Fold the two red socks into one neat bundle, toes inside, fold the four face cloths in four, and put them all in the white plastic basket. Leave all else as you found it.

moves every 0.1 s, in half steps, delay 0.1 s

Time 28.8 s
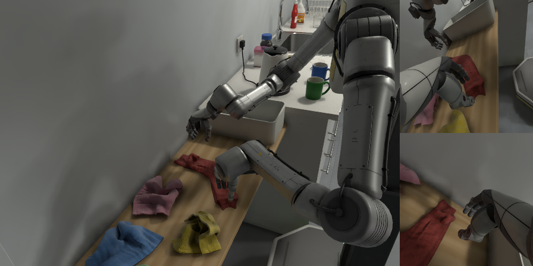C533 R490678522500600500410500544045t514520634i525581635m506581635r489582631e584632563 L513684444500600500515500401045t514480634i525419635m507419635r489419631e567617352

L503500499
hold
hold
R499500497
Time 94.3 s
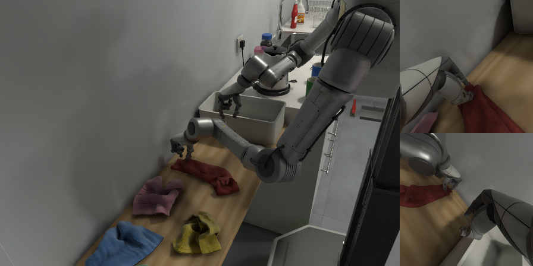C533 R521663537500600500400500503017t515528634i516575636m507547580r489544571e609621598 L471695512494600506573508432009t516467634i517432636m507453580r489456571e548642424

R500498496 L499498497
hold
hold
hold
hold
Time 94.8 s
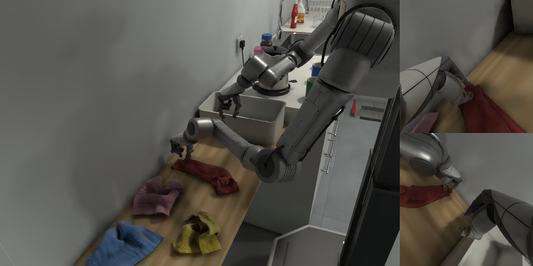C533 R521663537500600500400500503017t515528634i516575636m507547580r489544571e609621598 L470695511494600506573508432009t516467634i517432636m507453580r489456571e548642424

L503500499
L501504498
L501508498
L501510498
L503512499
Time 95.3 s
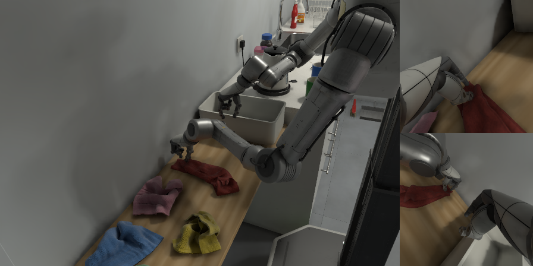C533 R521663537500600500400500503017t515528634i516575636m507547580r489544571e609621598 L470697511494600506573508432009t516467634i517432636m507453580r489456571e548642424

L502512496
L501508498
L501506498
hold
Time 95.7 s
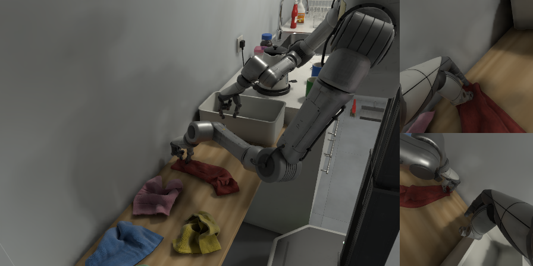C533 R521663537500600500400500503017t515528634i516575636m507547580r489544571e609621598 L470699511494600506573508432008t516467634i517432636m507453580r489456571e548642425

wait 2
Lt500500501
Lt500499501i500501500
L502502496t500499500i500503499
L506502494t500492498i501509498m500500498r500500499
L506502494t500496500i500503500m500500499r500501500
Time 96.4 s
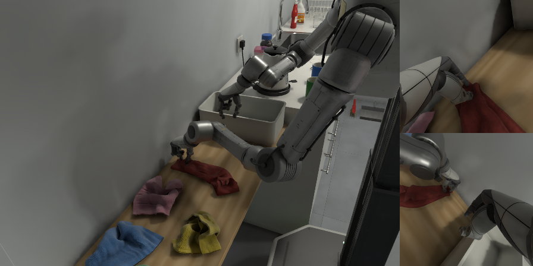C533 R521663537500600500400500503017t515528634i516575636m507547580r489544571e609621598 L470699511494600505573508432006t516466634i517434635m507453580r489456571e548642425

L506502494t500494499i500503499
Lt501484495i502513495m500500498r500500498
L505500496t503472488i505526488m500500496r500500497
L505500496t503472487i505526487r500500497
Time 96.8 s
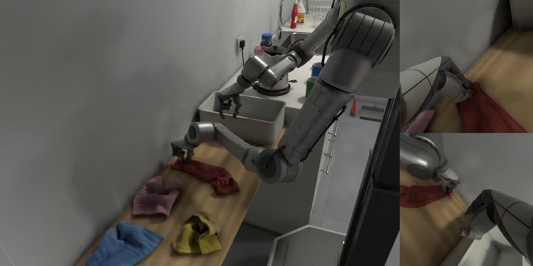C533 R521663537500600500400500503017t515528634i516575636m507547580r489544571e609621598 L471699511494600505573508432000t518456632i518444632m507453578r489457570e549643424

L506500494t502476488m500500497r500500497
R503498499 L505500496t502475488m500500497r500500497
Lt502475488i504523488m500500497r500500497
L501500498t502475488m500500497r500499497
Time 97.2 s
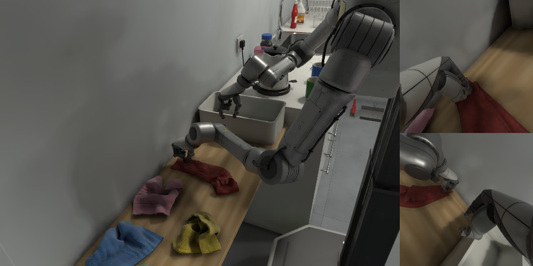C533 R521663537500600500400500503017t515528634i516575636m507547580r489544571e609621598 L472699510494600506573508432000t518454632i519445633m507453574r489457566e550643423

L501502498t502475488i504524487m500500497r500499497
Lt502475488i504525487m500500497r500499497
Lt502475488m500500497
Lt502475487i504525486m500499497r500499498
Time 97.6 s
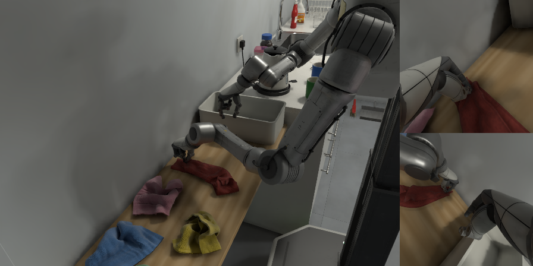C533 R521663537500600500400500503017t515528634i516575636m507547580r489544571e609621598 L472699510494600506573508432000t518454632i519444633m507453570r489456562e550643423

Lt503474488i505526486
Lt503474488r500498499
Lt503474487
Lt503473487
Lt503473486
L501500498t503473486
L503496499t503473486i506527485
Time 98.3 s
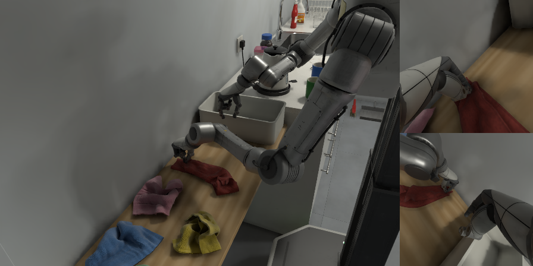C533 R521663537500600500400500503017t515528634i516575636m507547580r489544571e609621598 L472699510494600506573508432000t518454632i518444634m507452568r489453560e549643423

L504492497t503473486
L504490497t503473486
L502486496t503473486
L502484496t503473486
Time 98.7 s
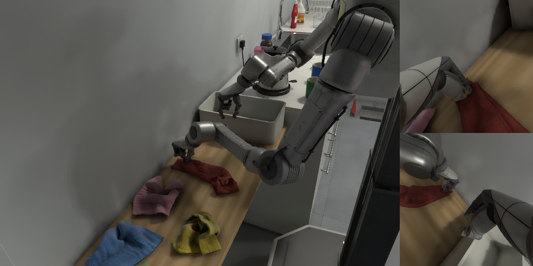C533 R521663537500600500400500503017t515528634i516575636m507547580r489544571e609621598 L472698510494600505573508432000t518454632i518445634m507452568r489453560e550643423

L504484497t503473486
L504488497t503473486
L503490499t499504502i499496502m500501512r500503511
Lt500500502i500499502
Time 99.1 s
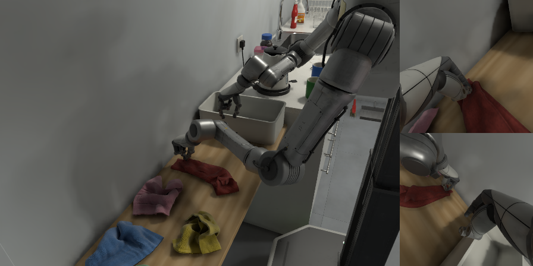C533 R521663537500600500400500503017t515528634i516575636m507547580r489544571e609621598 L472696509494600505573508432000t518454632i518444634m507452568r489454561e550643422

Li500500502
Lt500496499i501504499
L504496497500498500500t502482493i503519492m500500498r500500498
L505492496498494499500t503472487i505528486m500500496r500500497
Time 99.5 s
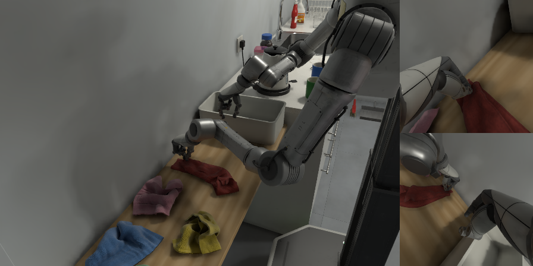C533 R521663537500600500400500503017t515528634i516575636m507547580r489544571e609621598 L472695509494600505574508433000t518455634i518444635m507453579r489456571e550643422

L507488492499488497500t502480493i503519492r500500497
L508486490497482496500t502491497i502509497m500500497r500500497e505502507
L508484489496478495500t500498499i499503499m500500497r500500497e496498503
L508480489496478495500i497503499m500500497r500500497e495498504
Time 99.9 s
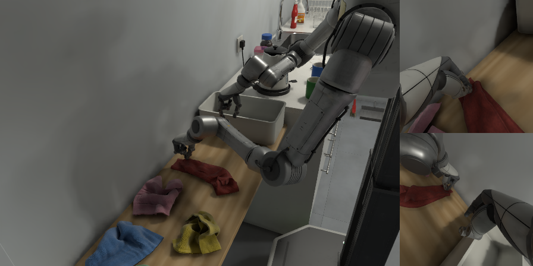C533 R521663537500600500400500503017t515528634i516575636m507547580r489544571e609621598 L474692508496600503581505442000t518455634i519443636m507453575r489456567e551644423

L510482490497478494500m500500497r500499497e495498504
L510482490498480495500i501503499e488496500
L508486490497482496500m500499500r500499500e487494499
L504488493496486498500m500500501
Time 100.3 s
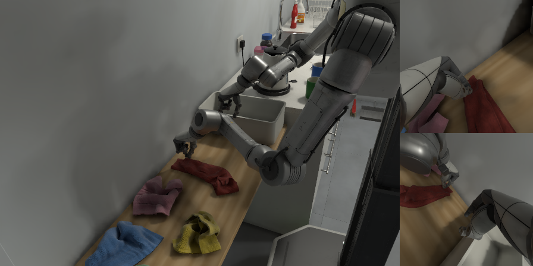C533 R521663537500600500400500503017t515528634i516575636m507547580r489544571e609621598 L475690506499600501588501453000t517456634i518443636m507453572r489455564e551643422

L505492496
hold
Lm500500501
hold
Lt501497499
Lt500500499i500498501m500501502
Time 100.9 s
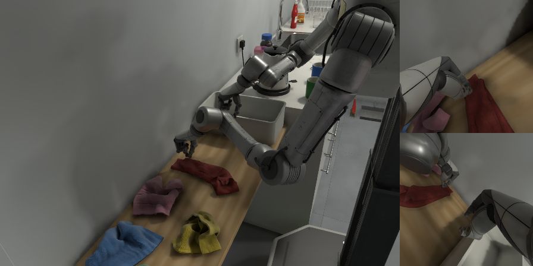C533 R521663537500600500400500503017t515528634i516575636m507547580r489544571e609621598 L476688505500600500590500457000t518456634i519443636m507453574r489455565e550643423

Lt497514503i500481504m499503515r500503508
Lt494533503i501464503m498484545r499499536
Lt493543501i504451498m499449557r498468562
Lt494540497i506463496m500436543r498436556
Lt496527495m501450517r501438530
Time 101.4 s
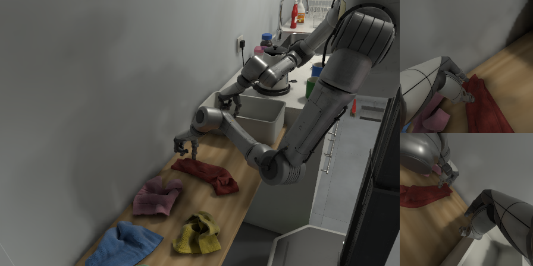C533 R521663537500600500400500503017t515528634i516575636m507547580r489544571e609621598 L476688505500600500590500457062t511491637i521400638m505425629r488444617e550643423

Li503492498m501479502
Lm501492499r501486498
Lt500499500i501500500m501500499r500497499
L498502499t501493501i500505501m500504500r500503499
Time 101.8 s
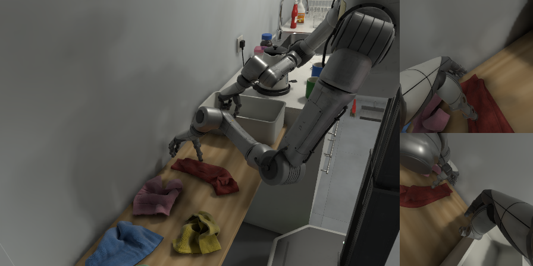C533 R521663537500600500400500503017t515528634i516575636m507547580r489544571e609621598 L476688505500600500590500457104t509511632i525388635m506389635r489392632e550643423

L495508502501498498500t502489501i500508500m500509500r500508500
L495508502t502488501i500509500m500510501r500510500
Lt502489500m500511500r500510500
Lt502489500i500506499m500511500r500511500
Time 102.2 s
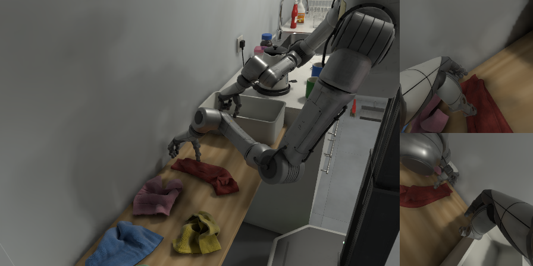C533 R521663537500600500400500503017t515528634i516575636m507547580r489544571e609621598 L475690506501600500591500458083t511498634i525399636m507399636r489400631e550643424

Lt502489500i500507499m500511499r500511500
Lt502489501i500510500m500511500r500511500
Lt502489500i500510500m500511500r500511500
Lt502490500i500511500m500511500r500511500
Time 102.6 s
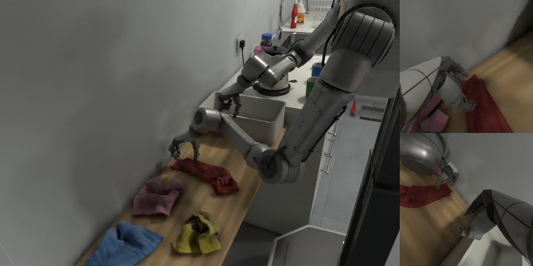C533 R521663537500600500400500503017t515528634i516575636m507547580r489544571e609621598 L475690506501600500591500458058t513485634i525408635m507413635r489414631e550643424

Lt501491500i500511500m500511500r500506500
Lt501492500i500511500m500505500r500505500
L502498496t500498500i500505500m500505500r500504500
L502500496499502502500t500497500i500505500
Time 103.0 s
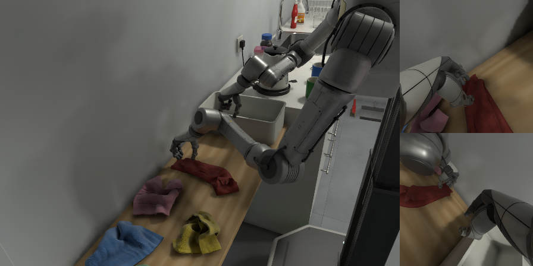C533 R521663537500600500400500503017t515528634i516575636m507547580r489544571e609621598 L475690506501600500591500458035t514474634i525422636m506424635r489423631e550643423

Li500502500m500501500
Lt501489498i500507499m500503499
Lt500499500i500502500m500500501
Lm500500501
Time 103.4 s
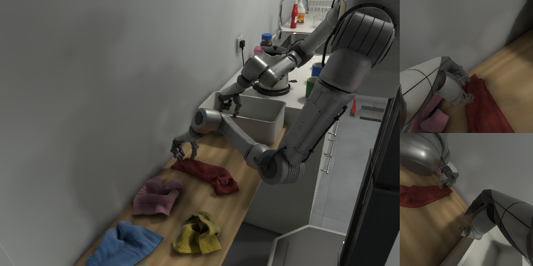C533 R521663537500600500400500503017t515528634i516575636m507547580r489544571e609621598 L475690505500600500590500457025t515469634i525427635m506427635r489426631e550643423

hold
Lm500500499
Lm500500499
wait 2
L496498500
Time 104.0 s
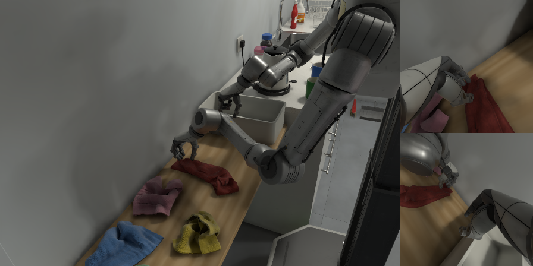C533 R521663537500600500400500503017t515528634i516575636m507547580r489544571e609621598 L475690505500600500590500457029t515472634i525427635m506426635r489426631e550643423

L489500503
L484502505
L481504506
L481508506
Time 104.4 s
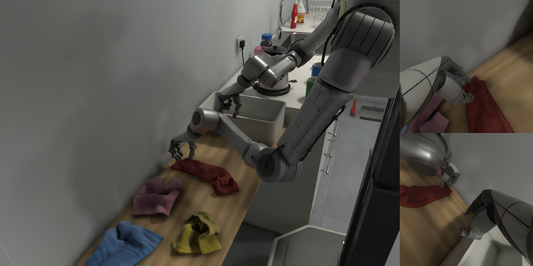C533 R521663537500600500400500503017t515528634i516575636m507547580r489544571e609621598 L471691507500600500590500457029t515472634i525427635m506426635r489426631e548642425

L483510506502498501500
L488514505e484494507
L493516501e482492499
L496514500e481490497
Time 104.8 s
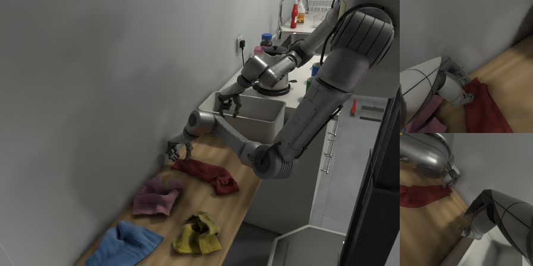C533 R521663537500600500400500503017t515528634i516575636m507547580r489544571e609621598 L468694508500600500591500458029t515472634i525426635m506426635r489426631e545641426

L498510499e484492496
L501506498
hold
L501498498
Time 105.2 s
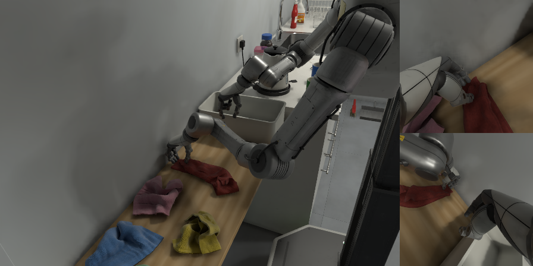C533 R521663537500600500400500503017t515528634i516575636m507547580r489544571e609621598 L468696508500600500591500458029t515472634i525426635m506426635r489426631e543640426

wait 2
L503500499
L503504499
L501508498
L501510498501502498500
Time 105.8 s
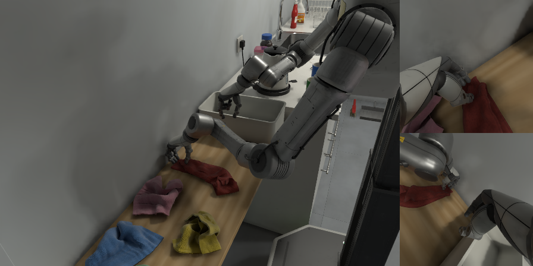C533 R521663537500600500400500503017t515528634i516575636m507547580r489544571e609621598 L468697508500600500591500458029t515472634i525426635m506426635r489426631e543640426

L500510500
L500510500
L501508498
L501506498
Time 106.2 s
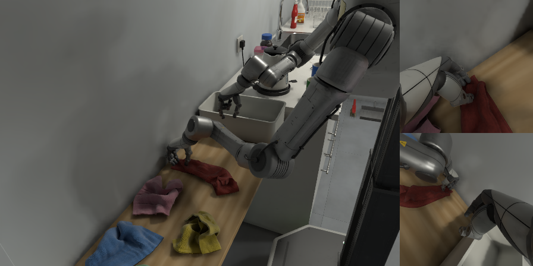C533 R521663537500600500400500503017t515528634i516575636m507547580r489544571e609621598 L468699508501600501590500457030t515473634i525427635m506426635r489426631e543640426

hold
hold
hold
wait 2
L504504497t501497500i500502500m500502500r500502500
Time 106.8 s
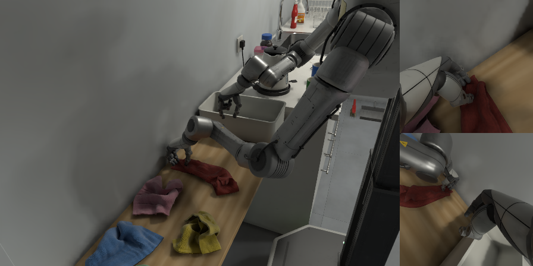C533 R521663537500600500400500503017t515528634i516575636m507547580r489544571e609621598 L468699508501600500590499457030t515473634i525427635m506426635r489426631e543640426

Lt500494499i500503499m500501500r500506500
L505502496t500499500i500501500r500501500
L505502496t501496500i500503500m500503500r500503500
L505502496t501496500i500503500m500504500r500503500
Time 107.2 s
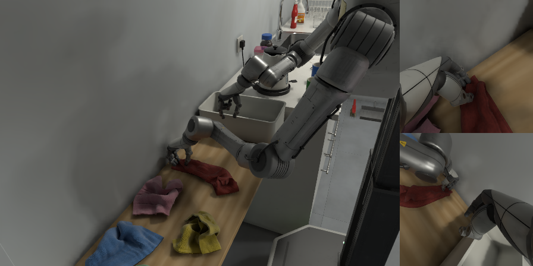C533 R521663537500600500400500503017t515528634i516575636m507547580r489544571e609621598 L468699508501600501590500457026t515470634i525429635m506428635r489429631e543640426

L506504497i500505500m500504500
Lt501496500i500504500m500504500r500505500
L505504498t501496500i500504500m500504500
L505504496t501496500i500505500m500504500r500505500
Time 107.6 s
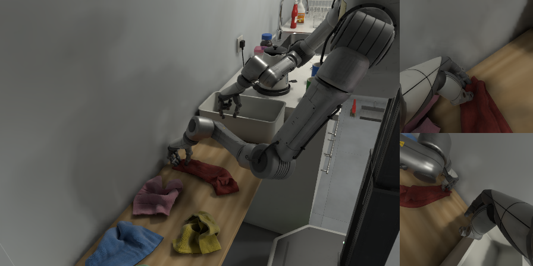C533 R521663537500600500400500503017t515528634i516575636m507547580r489544571e609621598 L469699508501600501590500457017t516467634i525434635m506433635r489435632e544640426

L506504497t501495500i500505500m500505500
L506506497i500505500m500504500r500505500
Lt501495500i500505500m500505500r500506500
L505506496t501495500i500505500m500505500
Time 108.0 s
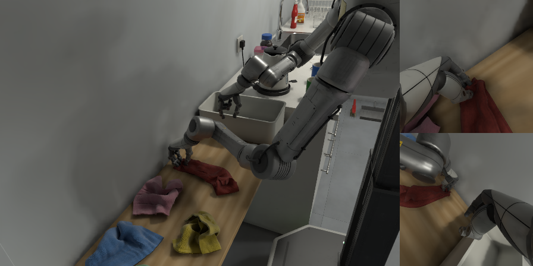C533 R521663537500600500400500503017t515528634i516575636m507547580r489544571e609621598 L469699507500600501590500457009t516464635i525440636m506439635r489440632e544640425

Lt501494500i500505500m500505500r500506500
Lt501494500i500506500m500505500r500506500
Lt500498499i500506499m500505500
L502506496i500506499m500506500
